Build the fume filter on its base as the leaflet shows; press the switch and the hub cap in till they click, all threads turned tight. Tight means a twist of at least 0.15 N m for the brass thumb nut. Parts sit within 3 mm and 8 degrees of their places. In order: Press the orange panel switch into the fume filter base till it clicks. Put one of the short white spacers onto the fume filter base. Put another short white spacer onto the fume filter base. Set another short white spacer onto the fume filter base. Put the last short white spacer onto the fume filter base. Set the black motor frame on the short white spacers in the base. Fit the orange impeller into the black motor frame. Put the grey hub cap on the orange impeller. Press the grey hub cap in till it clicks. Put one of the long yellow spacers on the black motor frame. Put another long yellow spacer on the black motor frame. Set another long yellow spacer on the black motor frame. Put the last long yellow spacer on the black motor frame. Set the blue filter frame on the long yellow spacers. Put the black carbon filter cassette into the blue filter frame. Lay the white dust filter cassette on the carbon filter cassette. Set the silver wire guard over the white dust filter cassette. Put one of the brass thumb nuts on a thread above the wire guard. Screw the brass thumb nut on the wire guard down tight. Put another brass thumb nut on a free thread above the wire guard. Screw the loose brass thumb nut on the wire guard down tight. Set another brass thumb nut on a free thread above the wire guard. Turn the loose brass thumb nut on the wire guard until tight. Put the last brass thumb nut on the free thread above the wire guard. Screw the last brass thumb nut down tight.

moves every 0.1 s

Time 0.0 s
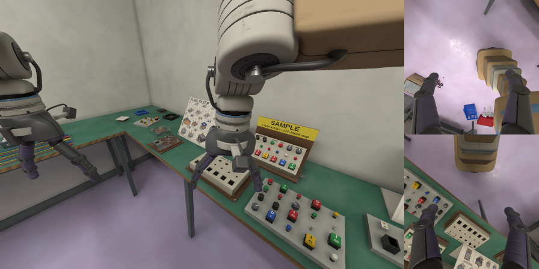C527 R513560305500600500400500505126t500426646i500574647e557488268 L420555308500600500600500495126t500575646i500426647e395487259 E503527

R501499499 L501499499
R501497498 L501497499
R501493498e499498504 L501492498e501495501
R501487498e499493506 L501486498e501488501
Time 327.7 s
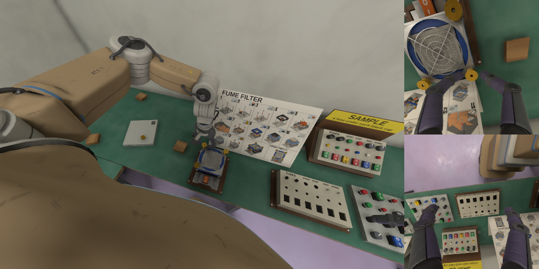C554 R609582245500600500412500547126t500426646i500574647e627503196 L502635332500600500409500541031t500524646i500476647e455542338 E528555

L499499499500437500500
L499498499500438500500e501497500
L498499499500438500500t500496500i500505500
L499499500500438500500e499505499
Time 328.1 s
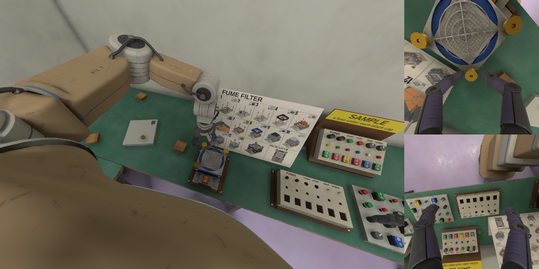C554 R609582245500600500412500547126t500426646i500574647e627503195 L502634332499600500411499455030t500524646i500477647e455542338 E528555

L499499499500441499500t500496500i500505500
L499499500501461499500t500496500i500505500
L498500499500484500500t500496500i500505500
Lt500499500i500500499
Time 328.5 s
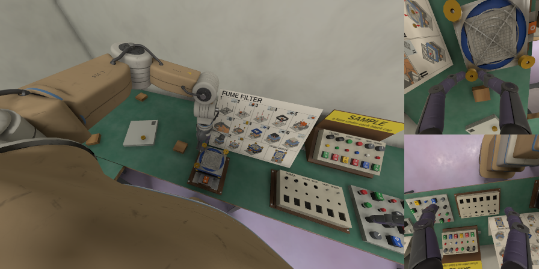C554 R609583245500600500412500547126t500426646i500574647e627503196 L502636332500600500449500414020t500519646i500482647e454545338 E528555

Lt500495498i500510496
L498499500501505500500t500489495i500519492
L498499500500525500500t500484493i500526488
L498498499500548500500e503488501
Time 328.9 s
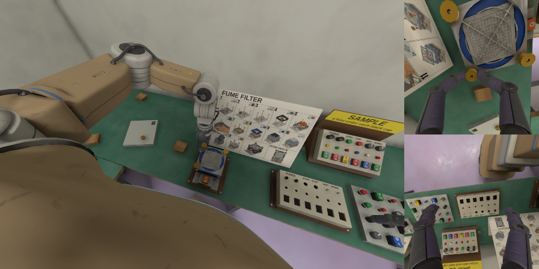C554 R609583245500600500412500547126t500426646i500574647e627503196 L502636332500600500438500421017t500517645i500483646e454545338 E528555

L498498499500561500500
L498498499500562500500
L499498499500563500500
L499498500500563500500e506488499
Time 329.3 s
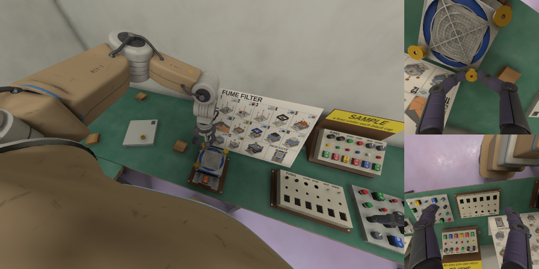C554 R609582245500600500412500547126t500426646i500574647e627503195 L502635331500600500400500496017t500517645i500484646e455540338 E528555

L499498500500564500500
L499498500500564500500
L499498500500563500500e507488499
L499498500500563500500
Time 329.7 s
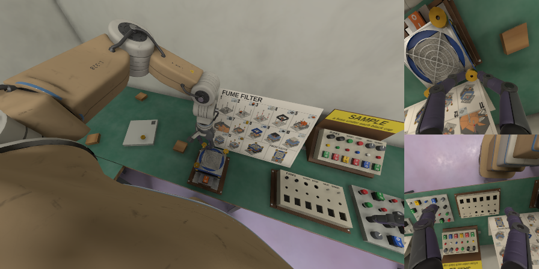C554 R609582245500600500412500547126t500426646i500574647e627503196 L502635332500600500436500576017t500517645i500484646e458535338 E528555

L498498500500562500500
L498499499500563500500e508487497
L498499499500563500500
L498498500500563500500e504496498
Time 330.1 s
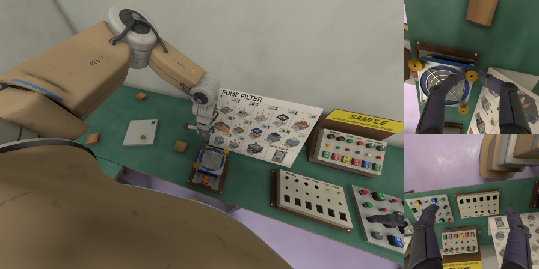C554 R609582245500600500412500547126t500426646i500574647e627503195 L502635331500600500508500600017t500517645i500484646e460529336 E528555

L499498500500562500500e502501499
L499499500500563500500e501501500
L499498499500564500500e503499499
L499498499500564500500e501499500
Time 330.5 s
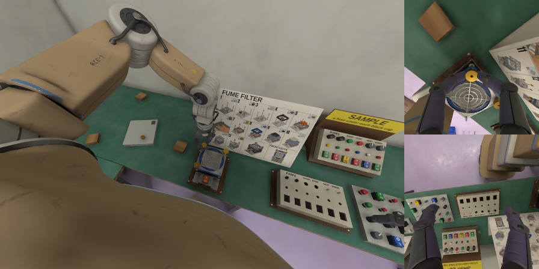C554 R609582245500600500412500547126t500426646i500574647e627503196 L502635332500600500588500547017t500518645i500484646e461529336 E528555

L499499500500563500500e499502501
L499499500500562500500
L499499499500564500500e501500500
L499498499500564500500e500502500
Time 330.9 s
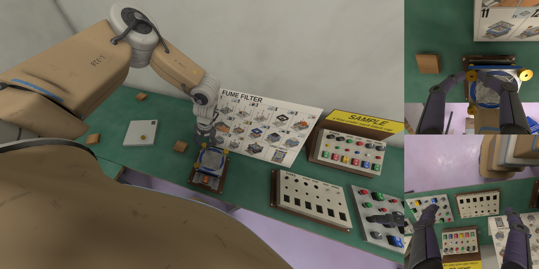C554 R609582245500600500412500547126t500426646i500574647e627503196 L502635332500600500592501460017t500517645i500484646e461529336 E528555

L499499499499562500500e499501501
L499499499499563500500t500488496i500518493
L499498499500564500500t500496499i500506498
L498498499500559500500t500501500i500499500
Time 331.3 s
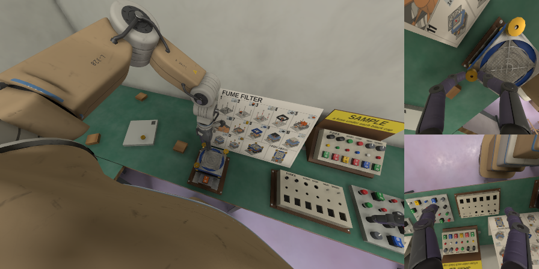C554 R609582245500600500412500547126t500426646i500574647e627503195 L502635332499600500538500407018t500518645i500483646e462528336 E528555

L498499499500539500500t500503500i500497500
Lt500505500i500496500
hold
Lt500501500
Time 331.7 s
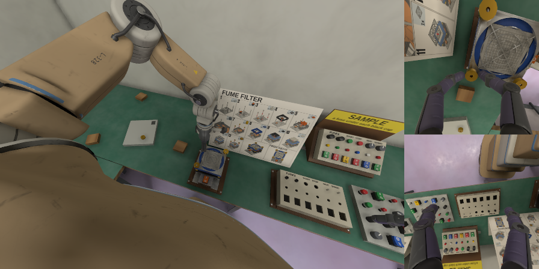C554 R609582245500600500412500547126t500426646i500574647e627503196 L502635332499600500493500400027t500522646i500479646e463526335 E528555

L499499500500496500500t500501500i500498500
L499499500500475500500i500498500
L499499499500452499500t500502500
L498498499500441499500
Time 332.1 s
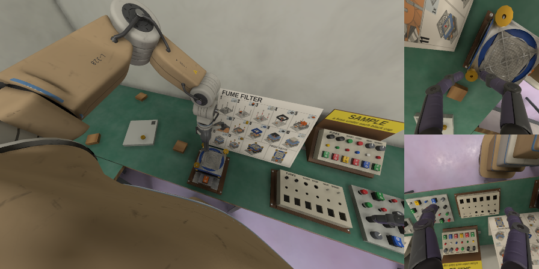C554 R609582245500600500412500547126t500426646i500574647e627503196 L502635332500600500526500404030t500524646i500477646e462528336 E528555

L498498499500438500500
L499498500500437500500
L499499500500437500500
L499499499501436500500
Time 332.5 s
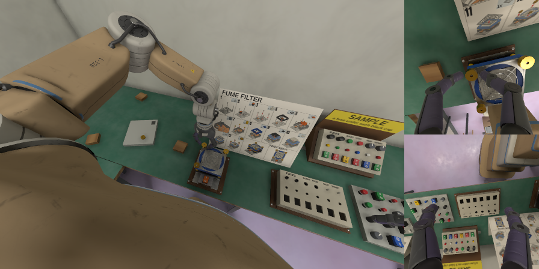C554 R609582245500600500412500547126t500426646i500574647e627503196 L502635332500600500591500459031t500525646i500476646e458533337 E528555

L499499499501436500500
L499499499500436500500e498511501
L498499500500437500500
L499499499500437500500
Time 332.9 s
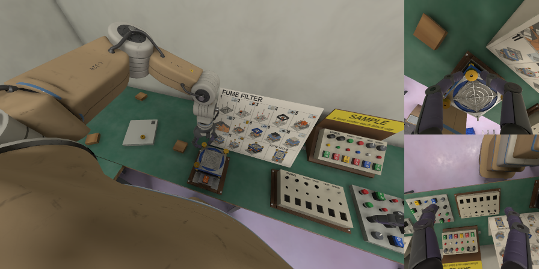C554 R609581245500600500412500547126t500426646i500574647e627503195 L502634332500600500588500547031t500525646i500476646e456537338 E528555

L499498499500437500500
L498499499500437500500
L498499500500436500500e500507499
L499499500500436500500e503501499
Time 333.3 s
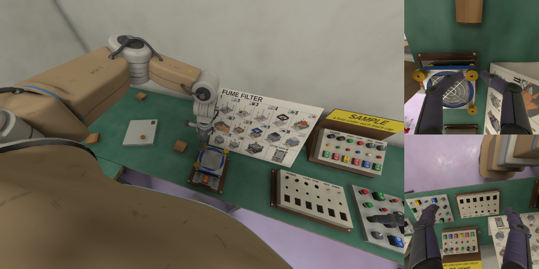C554 R609582245500600500412500547126t500426646i500574647e627503195 L502635332500600500519500598031t500525646i500476646e455542338 E528555

L500499499500437500500e503499499
L499500499500438500500e502499500
L499498499501436500500e501499500
L498499499501435500500e501499500
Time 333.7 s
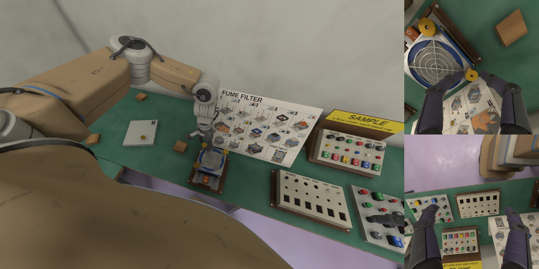C554 R609582245500600500412500547126t500426646i500574647e627503195 L502635332500600500435500576031t500525646i500476646e455542338 E528555

L498499499500437500500
L498499500500437500500e499500500
L498499500500438500500e499499500
L499498500500438499500e502498500
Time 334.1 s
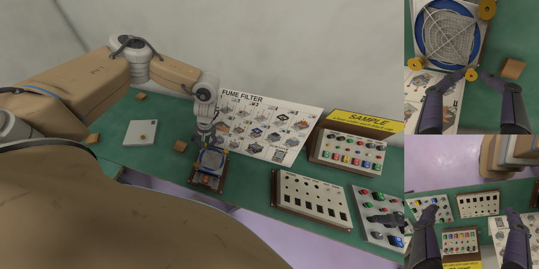C554 R609582245500600500412500547126t500426646i500574647e627503195 L502635332499600500400499497031t500525646i500476646e455541338 E528555

L499499499500437499500t500496500i500505500
L499499499500437500500e500507499
L498499499500440500500t500496500
L499499500500461500500t500496500i500505500
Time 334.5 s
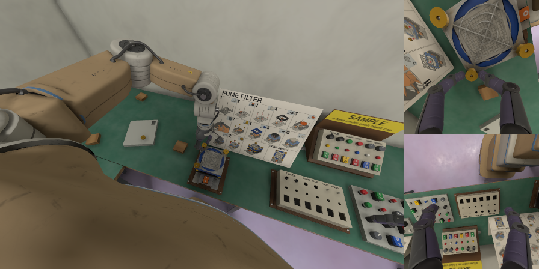C554 R609582245500600500412500547126t500426646i500574647e627503196 L502635332500600500432499427024t500521646i500480646e454544338 E528555

L498499499500485500500i500505500
Lt500501500i500501500
Lt500494498i500510496
L499499500500505500500t500488495i500520491
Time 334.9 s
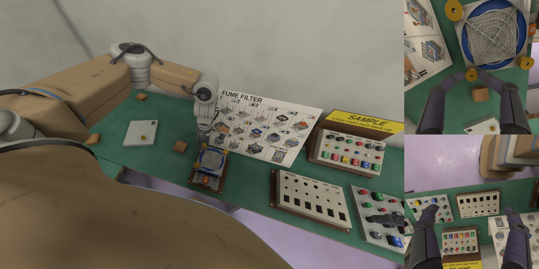C554 R609583245500600500412500547126t500426646i500574647e627503196 L502635331500600500450500413022t500520646i500481647e454545338 E528555

L499499500500525500500t500489496i500518492
L498499499500548500500t500489496i500518493e504491500
L498499499500560500500
L499499499500563500500t500488495i500519492
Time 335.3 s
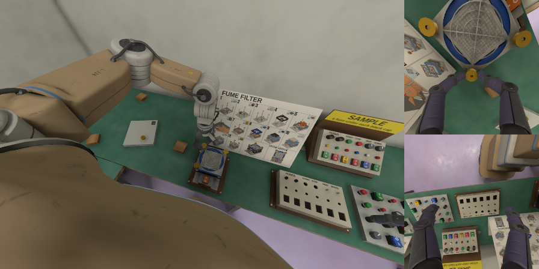C554 R609583245500600500412500547126t500426646i500574647e627503196 L502636332499600500418499443018t500518645i500483646e455543338 E528555

L499498499500564499500t500486495i500522491e506488500
L499498500500563499500t500484494i500524490
L499499500500564500500i500524489
L499499499500564500500
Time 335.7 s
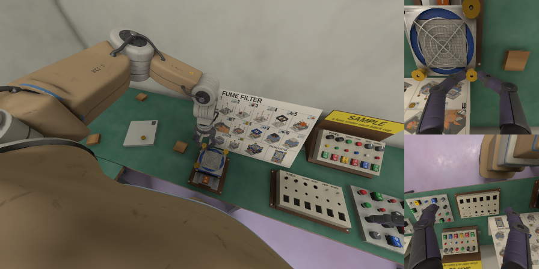C554 R609583245500600500412500547126t500426646i500574647e627504196 L502636332500600500408500539017t500518645i500484646e457539338 E528555

L499499500500563500500e508487499
L499499500500563500500
L499498500500563500500
L499499499500563500500
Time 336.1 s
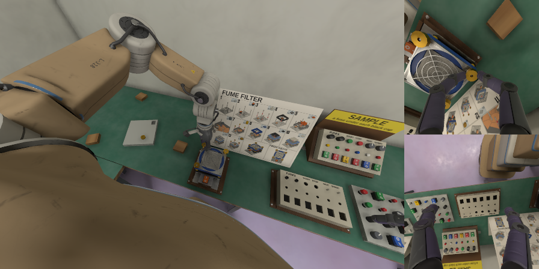C554 R609582245500600500412500547126t500426646i500574647e627503196 L502635332500600500463500593017t500517645i500484646e459533337 E528555

L499499500500563500500
L498499500500562500500
L499499499500563500500e503497499
L499499499500563500500e501500500
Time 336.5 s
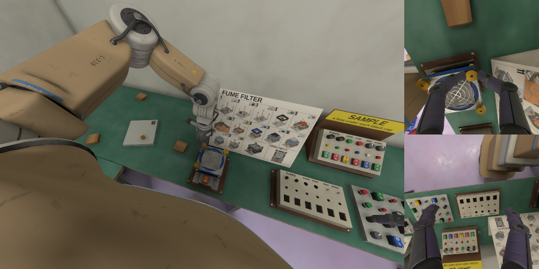C554 R609582245500600500412500547126t500426646i500574647e627503196 L502635332500600500558500581017t500517645i500484646e461530336 E528555

L499499500500564500500e499502501
L499499499500563500500
L499499499500564500500e499501501
L499499499500563500500
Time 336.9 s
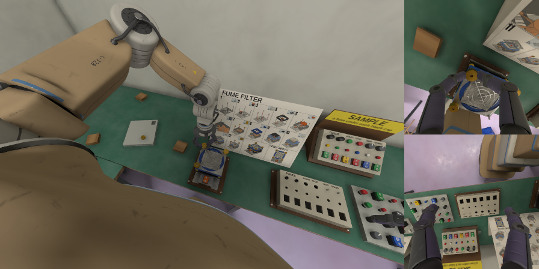C554 R609582245500600500412500547126t500426646i500574647e627503196 L502636332500600500599500516017t500517645i500483646e461530336 E528555

L499499499500563500500e500503500
L499499499500563500500
L499499499499562500500e499502501
L499499499500563500500t500488495i500518493
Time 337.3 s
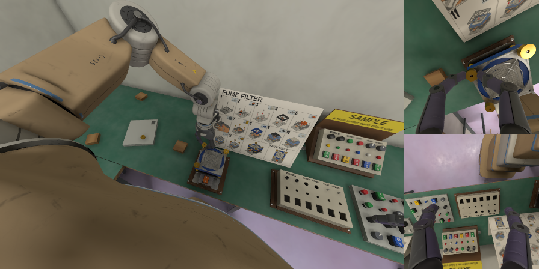C554 R609582245500600500412500547126t500426646i500574647e627503195 L502635332500600500566500425017t500517645i500483646e461529336 E528555

L498499499500563500500t500496499i500507498
L498499499500559500500t500501500i500499500
L498499500500539500500t500503500i500497500
L499499500t500505500i500496500
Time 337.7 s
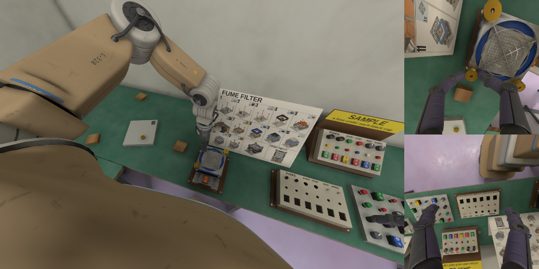C554 R609582245500600500412500547126t500426646i500574647e627503196 L502636332500600500495500400022t500519646i500481647e463526335 E528555

hold
Li500497500
L498499499500496500500t500501500
L498499499500475500500t500501500i500498500
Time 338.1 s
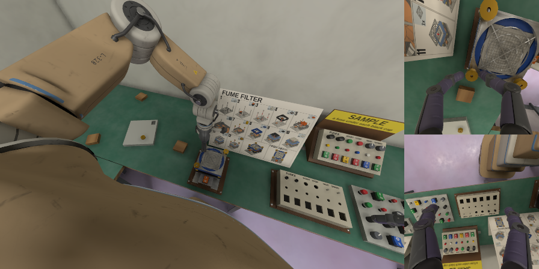C554 R609582245500600500412500547126t500426646i500574647e627503196 L502636332500600500493500400029t500523646i500478647e463527335 E528555

L499499499500452500500
L499498500500440500500
L498499500500438500500t500501500
L498499500500437500500
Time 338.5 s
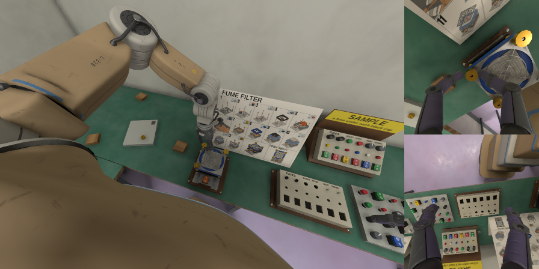C554 R609582245500600500412500547126t500426646i500574647e627503196 L502635332500600500557500418031t500524646i500476647e460531337 E528555

L499499499500438500500
L499499499501436500500e496510501
L499499499501437500500
L499498499500438500500
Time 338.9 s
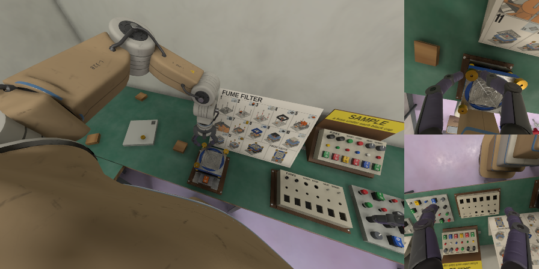C554 R609582245500600500412500547126t500426646i500574647e627503195 L502635331500600500600500504032t500525646i500476647e458535338 E528555

L498498500500438500500
L498499500500437500500
L499500499501436500500
L499499499501437500500e500509499
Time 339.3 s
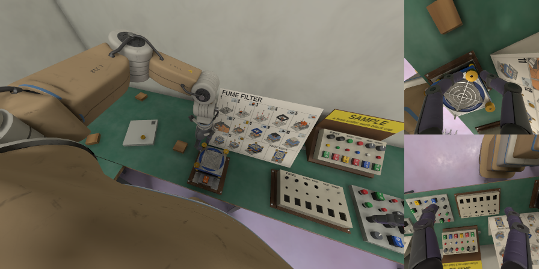C554 R609582245500600500412500547126t500426646i500574647e627503195 L502635332500600500559500580032t500525646i500476647e455541338 E528555

L499499499500437500500
L499499499500437500500e500501500
L499500500500437500500e502500500
L499498500500437500500e502497500
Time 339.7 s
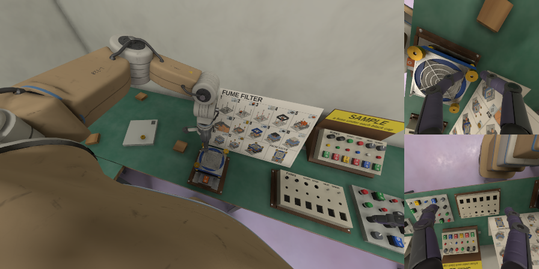C554 R609582245500600500412500547126t500426646i500574647e627503195 L502635332500600500475500597032t500525646i500476647e455542338 E528555

L499498499500436500500
L498499499500436500500e501500500
L498499499500437500500
L499498500501438500500e500497500
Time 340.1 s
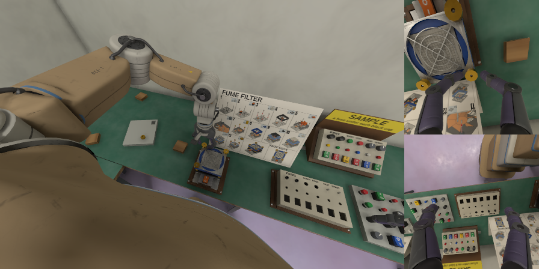C554 R609582245500600500412500547126t500426646i500574647e627503195 L502635332500600500409500540032t500525646i500476647e455542338 E528555

L499499499500437500500
L499499499500437500500e503497499
L498499499500437500500t500496500i500505500
L499498500501436500500e498502500
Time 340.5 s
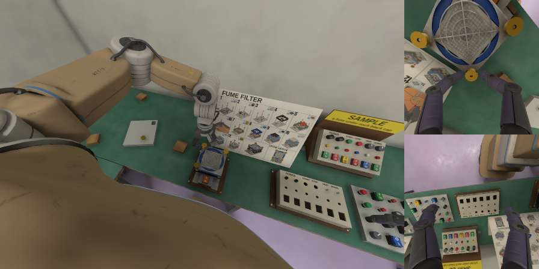C554 R609583246500600500412500547126t500426646i500574647e627503196 L502636331499600500407499463031t500524646i500476647e455543338 E528555

L498500499500442499500t500496500i500505500
L498499500500463500500t500496500i500505500
L499498500500484500500t500496501i500501500
Lt500501500i500501499
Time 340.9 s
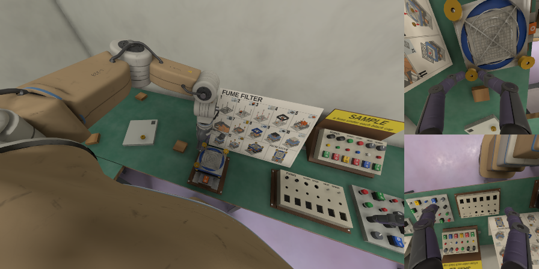C554 R609582245500600500412500547126t500426646i500574647e627503195 L502635332500600500450499413022t500519646i500481647e454544338 E528555

Lt500495498i500511496
L498499500500504500500t500488495i500521492
L498499499500525500500t500483493i500526489
L498499499500548500500
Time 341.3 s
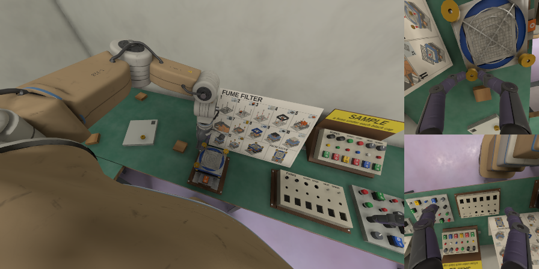C554 R609582245500600500412500547126t500426646i500574647e627503195 L502635332499600500439499421018t500518645i500483646e454544338 E528555

L498499499500561500500t500483493e503489500
L498499499500563499500i500525489
L499499499500563500500
L499499499500563500500e507488499
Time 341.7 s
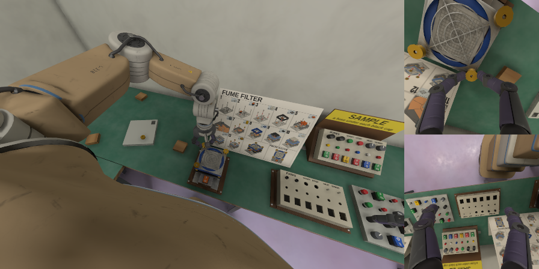C554 R609582245500600500412500547126t500426646i500574647e627503195 L502635332500600500400500495017t500517645i500483646e455540338 E528555

L499499499500564500500
L499498500500564500500
L499499500500564500500
L498499499500564500500e507487499
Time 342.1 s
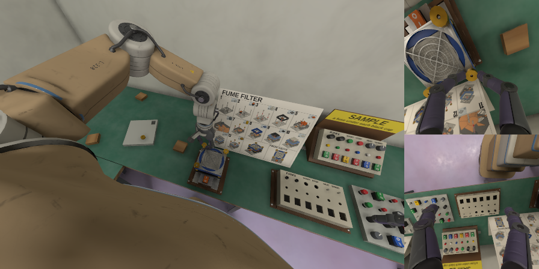C554 R609582245500600500412500547126t500426646i500574647e627503196 L502635332500600500434500575017t500517645i500483646e458535338 E528555

L499499499500563500500
L499499500500563500500
L499499500500563500500
L498499499500562500500e505494498
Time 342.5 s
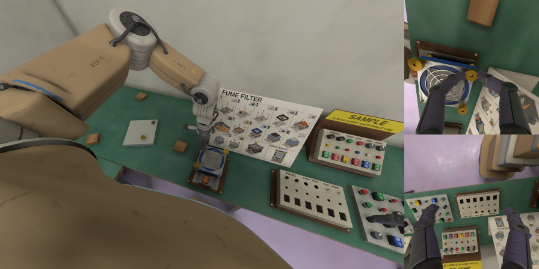C554 R609582245500600500412500547126t500426646i500574647e627503196 L502635332500600500518500598017t500517645i500483646e460530337 E528555

L498499499500563500500e503497499
L499499500500563500500e501499500
L499499500500563500500e499503501
L499499499500563500500
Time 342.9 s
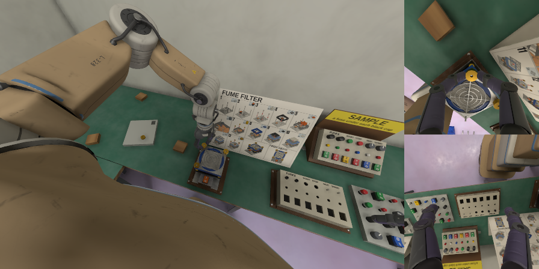C554 R609582245500600500412500547126t500426646i500574647e627503196 L502636332500600500582500558017t500517645i500483646e461530336 E528555

L499499499500564500500e501501500
L499499499500564500500e501500500
L499499500500563500500e499502501
L499499499500564500500
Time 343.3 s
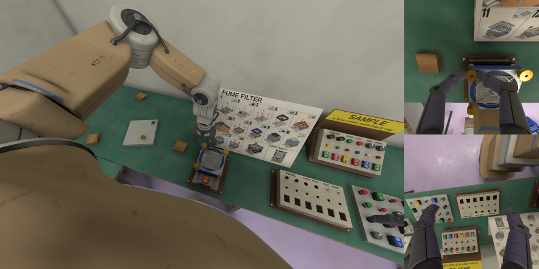C554 R609582245500600500412500547126t500426646i500574647e627503195 L502635332499600500592501461017t500517645i500483646e461530336 E528555

L499499499500564500500e501500500
L499499499499562500500t500488495i500519492
L499499499499563500500t500496499i500507498
L499499499500560499500t500501500i500499500
